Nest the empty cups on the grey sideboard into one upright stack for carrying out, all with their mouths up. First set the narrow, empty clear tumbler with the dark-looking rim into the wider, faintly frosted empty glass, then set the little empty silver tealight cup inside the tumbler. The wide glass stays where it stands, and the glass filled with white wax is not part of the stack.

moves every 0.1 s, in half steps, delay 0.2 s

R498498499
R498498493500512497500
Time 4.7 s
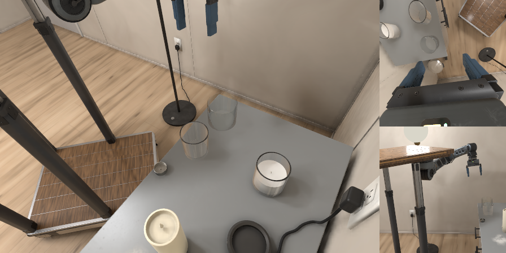C551 R492580397501599485424511564094e480550490

R496500483501528493500
R493504471500550487500
R491506461501568483500
R492508457503582479500
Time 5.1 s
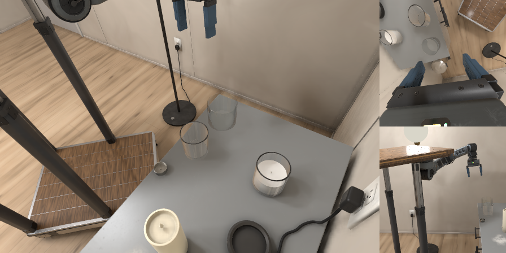C551 R491581393503599484439514578094e482552487

R491510453504590477500e517490467
R491512453505594475500e512478473
R492512454506596474500e517496465
R492514454508596472500e521516460
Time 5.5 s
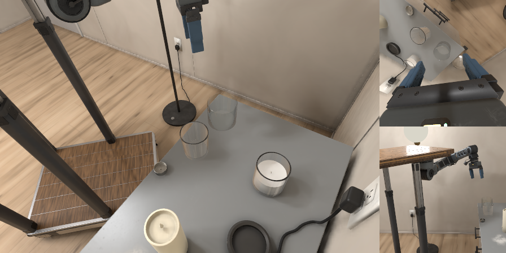C551 R489584384509598483502517599094e486552480

R491514455509594474500e520516462
R491514458512594473500e518514463
R492516459512594473500e516514466
R494518461513594472500e513510466
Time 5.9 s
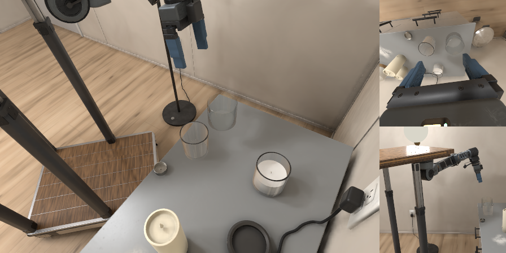C551 R488587374515597481568504573094e490555471

R494518464516594472500e512506468
R493518465519592472500e512504471
R494520466519592472500e509500471
R493520468520592470500
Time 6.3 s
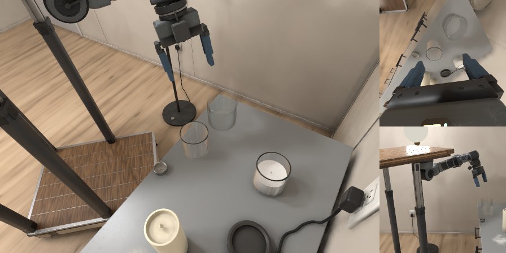C551 R487592366521596479598481512094e493556464

R493520471520592470500
R495522472523592470500
R495524472526592470500e505488478
R495524475526590470500e503482479
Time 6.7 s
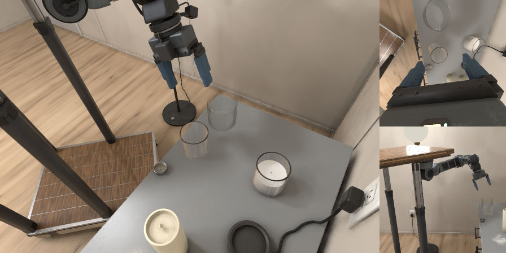C551 R486597360527594477575465444094e495556458

R495524475529590469500e505496478
R495526478530588468500e507504480
R495528478532588469500
R497524482530582471500
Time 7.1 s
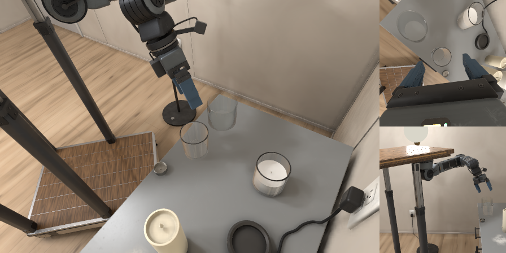C551 R485603354533591476514470406094e496555453

R497522485528572474500
R496518489522558480500
R498514493517544483500
R498508496512528489500
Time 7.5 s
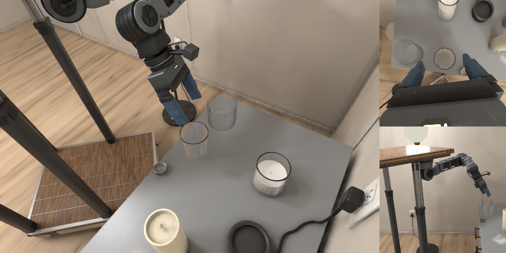C551 R485609351538589475459492409094e496551449

R497502497507516495500
R497500497503508497500
R497498500
hold
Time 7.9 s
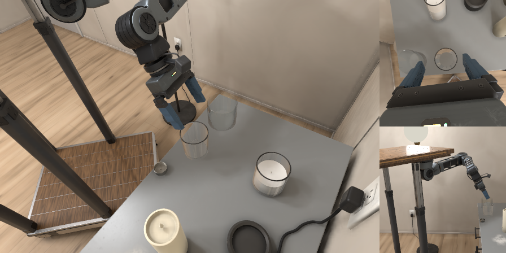C551 R485611350539588474445500416094e496550448

hold
hold
hold
hold
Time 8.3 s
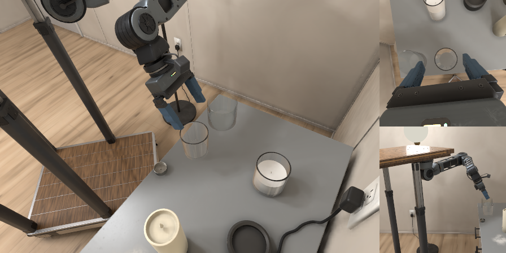C551 R485611350539588474445500416094e496550448

R497494500
hold
hold
R498500499
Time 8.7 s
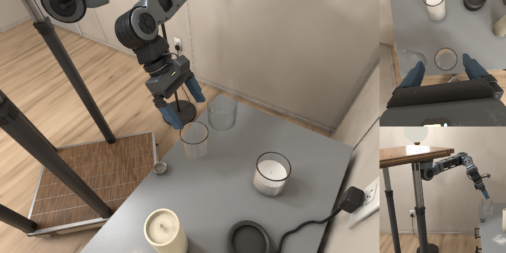C551 R485610350539588474445500416094e496550448

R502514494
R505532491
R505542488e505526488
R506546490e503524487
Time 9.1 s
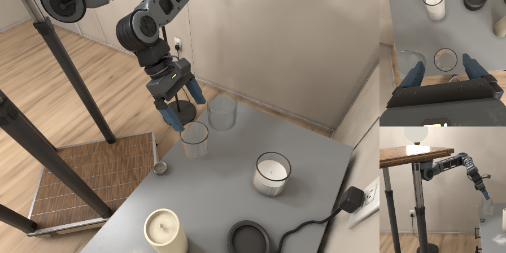C551 R485614349539588474445500416094e496552447

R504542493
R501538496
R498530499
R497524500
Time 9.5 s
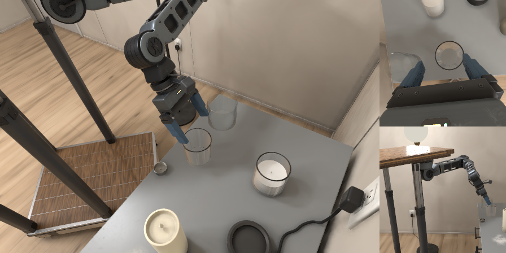C551 R487624347539588474445500416094e497558445

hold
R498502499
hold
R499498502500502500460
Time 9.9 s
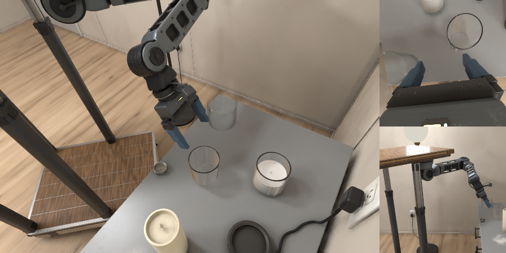C551 R487627347539588474445500416094e497560444

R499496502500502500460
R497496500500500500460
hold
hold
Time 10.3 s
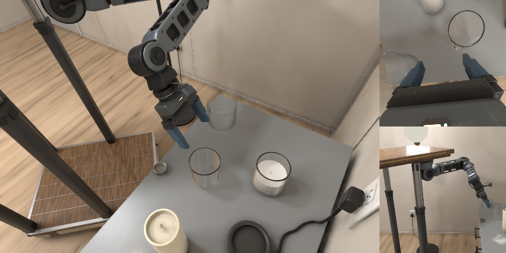C551 R487627347539588474445500417094e497560444

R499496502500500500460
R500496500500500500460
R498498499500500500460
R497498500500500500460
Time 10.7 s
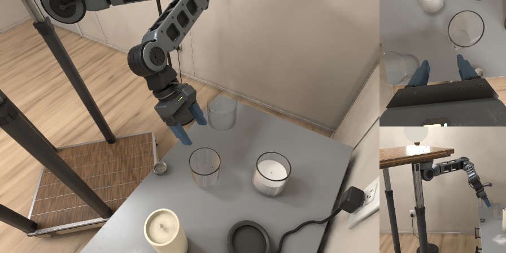C551 R487627347539588474445500417059e497560445

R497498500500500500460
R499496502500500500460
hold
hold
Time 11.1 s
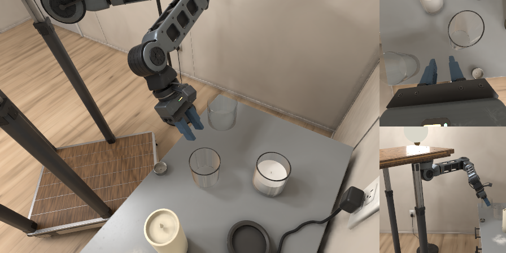C551 R487627347539588474445500417023e497560445

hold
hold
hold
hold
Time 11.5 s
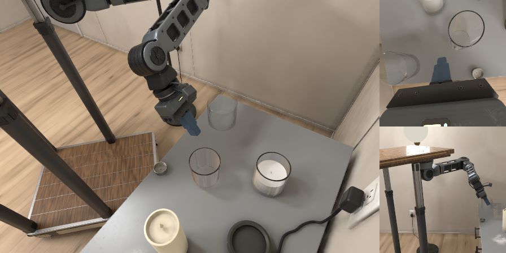C551 R487627347539588474445500417000e497560445

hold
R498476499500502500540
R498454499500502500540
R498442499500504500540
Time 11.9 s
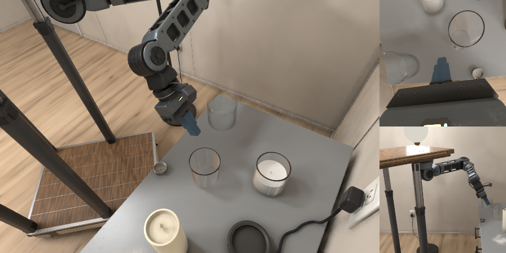C551 R487626347539588474444500417000e497559445

R498442496501506498540
R501444483500506500540
R503452469500506500540
R506470456500504500540
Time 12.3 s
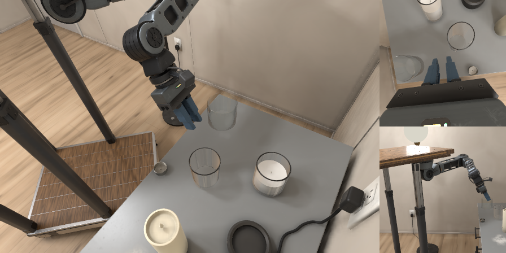C551 R487614345538588473441500419029e496552445

R508486447500504500540
R511494441500504500540e503498450
R510496442498504499538e502498454
R508496454498504499500
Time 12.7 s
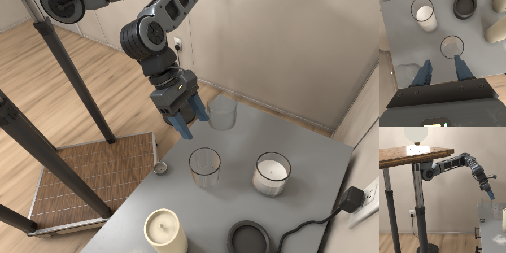C551 R489610335537589472439500421065e497550436

R504496467500504500500
R501496480
R501496490
hold
